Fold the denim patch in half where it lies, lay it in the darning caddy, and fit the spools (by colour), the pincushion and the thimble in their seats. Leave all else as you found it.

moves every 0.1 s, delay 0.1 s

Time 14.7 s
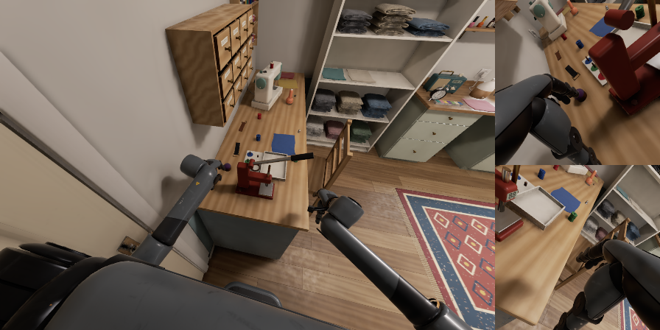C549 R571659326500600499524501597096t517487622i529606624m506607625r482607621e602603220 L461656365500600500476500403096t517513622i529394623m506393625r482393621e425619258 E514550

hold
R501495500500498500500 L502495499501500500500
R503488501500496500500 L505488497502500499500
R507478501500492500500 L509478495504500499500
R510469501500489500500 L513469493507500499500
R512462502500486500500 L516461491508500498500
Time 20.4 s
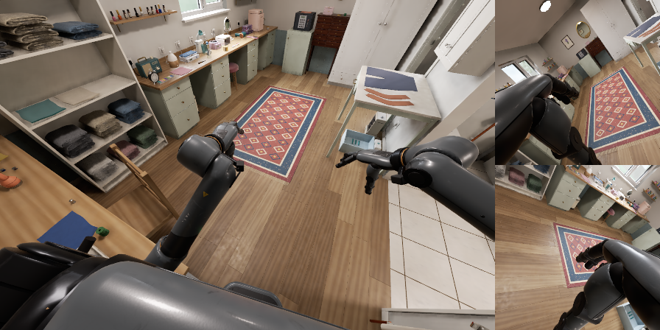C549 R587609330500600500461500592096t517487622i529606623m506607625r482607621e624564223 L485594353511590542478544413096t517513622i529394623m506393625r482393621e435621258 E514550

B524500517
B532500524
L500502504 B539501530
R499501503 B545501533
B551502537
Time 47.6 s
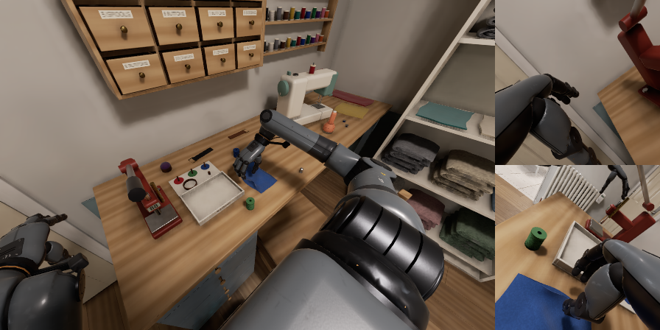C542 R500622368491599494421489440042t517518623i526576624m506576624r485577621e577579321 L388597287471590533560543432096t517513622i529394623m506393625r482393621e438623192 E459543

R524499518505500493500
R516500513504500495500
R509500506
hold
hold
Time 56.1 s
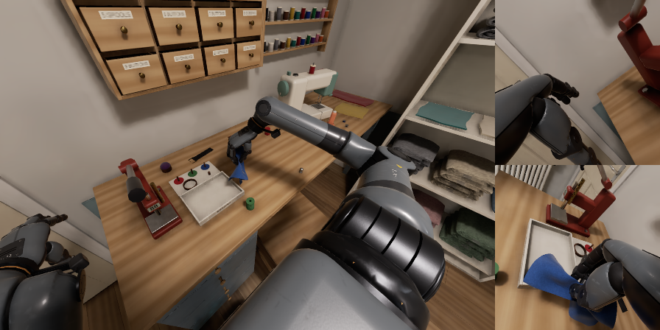C542 R488605366498600499401498486000t518544620i525560625m506559625r487555622e582569321 L388597287471590533560543432096t517513622i529394623m506393625r482393621e438623192 E459543

R478500492500519501500
R478500492500519501500
R479501491500519500500
R478501491500519500500
R478500491500519500500
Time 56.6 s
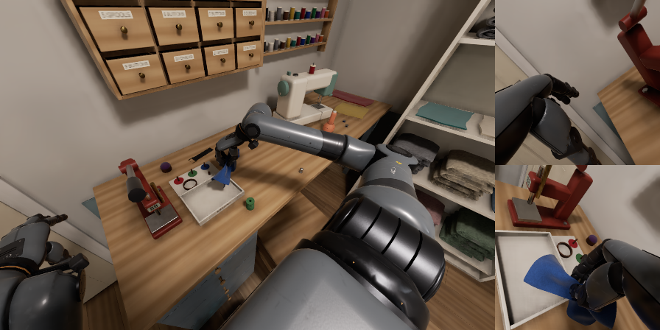C542 R476605362498600499402498521000t517544621i525560625m506559625r487555622e582568322 L388597287471590533560543432096t517513622i529394623m506393625r482393621e438623192 E459543

R478500492500519500500
R478501492500519500500
R478501491500519500500
R478501491500519500500
R479500492500518500500
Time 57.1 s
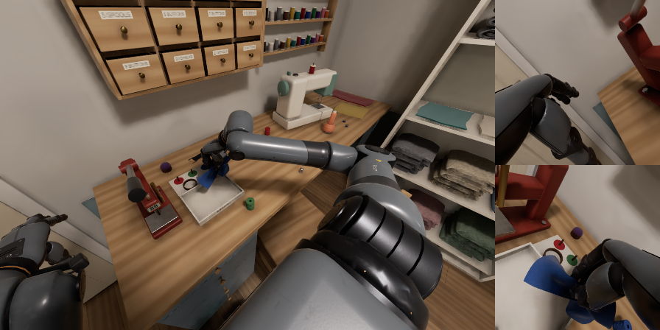C542 R466606358499600500414499551000t517544621i525560625m506559625r487555622e576571326 L388597287471590533560543432096t517513622i529394623m506393625r482393621e438623192 E459543

R480500492500517500500
R483500493501515500500
R487501495501512500500
R492501497500507500500
R495500498500504500500
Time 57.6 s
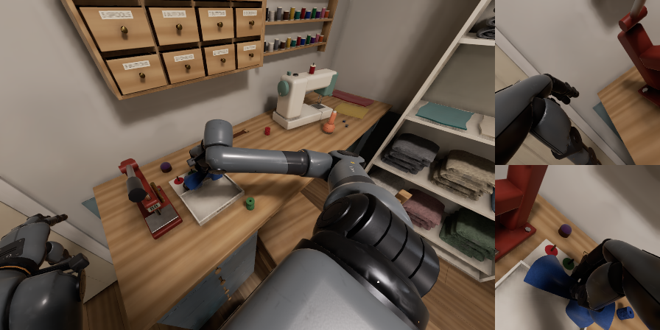C542 R457606355499600501431499573000t517544621i525560625m506559625r487555622e564579330 L388597287471590533560543432096t517513622i529394623m506393625r482393621e438623192 E459543

hold
hold
hold
hold
hold
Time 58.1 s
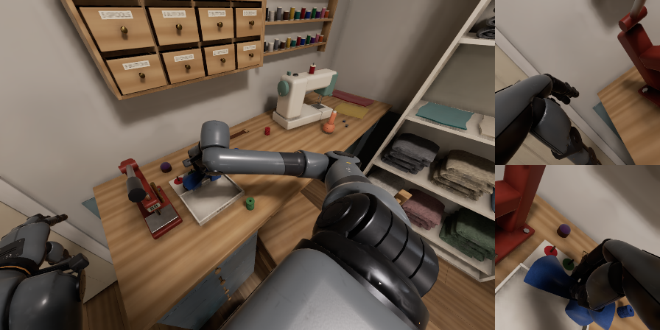C542 R456606354499600501433499574000t517544621i525560625m506559625r487555622e561580330 L388597287471590533560543432096t517513622i529394623m506393625r482393621e438623192 E459543

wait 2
R503508497499500499500
R506517494
R508523493
R508525493500501500500
R507525493
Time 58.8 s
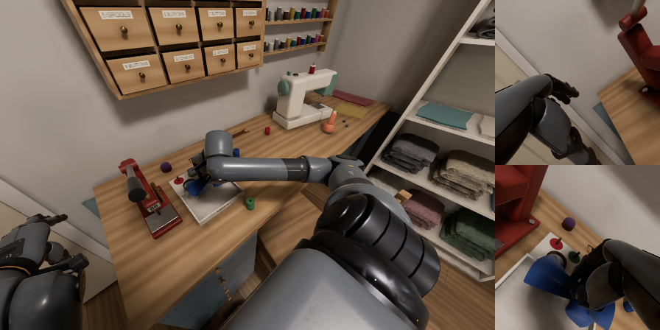C542 R459615352500600500433500574000t517544621i525560625m506559625r487555622e565582327 L388597287471590533560543432096t517513622i529394623m506393625r482393621e438623192 E459543

R506525494
R506524494
R506522493
R505519493
R504515495e505501497
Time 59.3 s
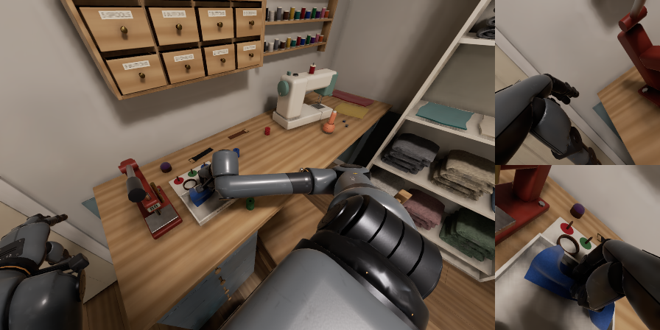C542 R462626348500600500433500575000t517544621i525560625m506559625r487555622e568585324 L388597287471590533560543432096t517513622i529394623m506393625r482393621e438623192 E459543

R503509497e503499499
R501503499
hold
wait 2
R500492501
R500480501499500499500
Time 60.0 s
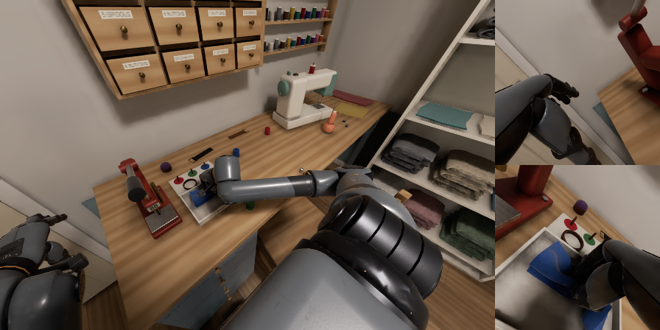C542 R462629347500600500433500575000t517544621i525560625m506559625r487555622e570586323 L388597287471590533560543432096t517513622i529394623m506393625r482393621e438623192 E459543

R499470502r501493497
R498465502
R497464503
R495466506
R489474513
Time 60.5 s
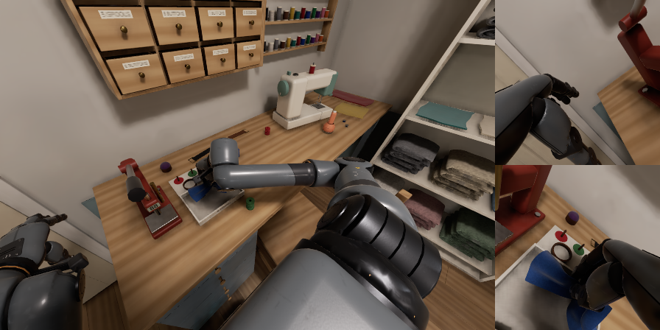C542 R462614348500600499433501575000t517544621i525560625m506558625r487554621e568581327 L388597287471590533560543432096t517513622i529394623m506393625r482393621e438623192 E459543

R483484519500500499500
R480492522
R480497522
R483499519
R486499515
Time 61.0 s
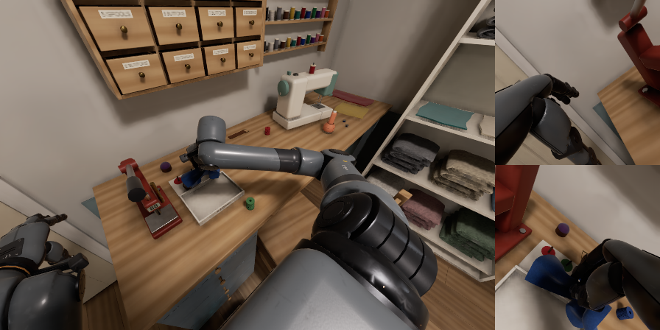C542 R452606359502600499433502575000t517543621i525560625m506558625r487554621e555579333 L388597287471590533560543432096t517513622i529394623m506393625r482393621e438623192 E459543

R492499508
hold
R500500500
hold
hold
